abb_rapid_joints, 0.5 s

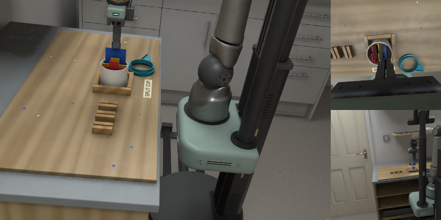R joints -24 -10 -9 116 -2 74 15, 362 75 142, 0 0 -100, 1 -100 0, 2. Torso joints 336. Camera 267 1041 569, -6 -83 -55, -99 0 12
MoveAbsJ [-23.8,-9.8,-9.3,115.6,-1.6,74.0,14.7], vmax, fine, tool0;
g_MoveTo 1.8;
Set_torso [336.1];

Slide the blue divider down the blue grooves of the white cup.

MoveAbsJ [-23.5,-8.2,-9.3,121.2,-1.4,66.8,14.4], vmax, fine, tool0;
g_MoveTo 0.0;
